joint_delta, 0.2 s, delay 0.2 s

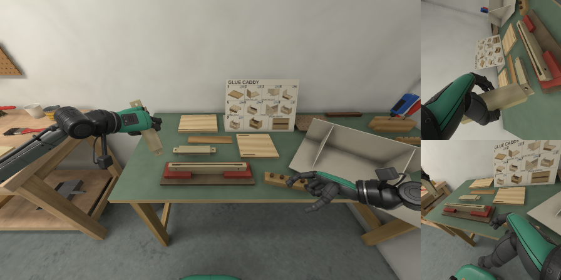R joints -37 50 30 122 99 -58 11, 333 -272 132, -15 74 -66, 99 9 -13, 78, tips 15 0 124, 23 94 125, 6 93 125, -10 41 66, -22 39 60. L joints 27 64 -24 120 61 -45 -38, 529 228 233, 65 15 -74, -38 92 -15, 45, tips 14 -17 124, 23 -77 126, 6 -76 125, -10 -43 55, -22 -42 51. Torso joints 343. Base. Head 0 39. Camera 103 0 558, 75 0 -66, 0 -100 0

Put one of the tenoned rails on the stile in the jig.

R500500500500500500500501t500500500i500501500m500500500r500500500l500500500 L463504457554470584369485t501486498i500507499m500506499r500500500l500500500 B500500500 E500500
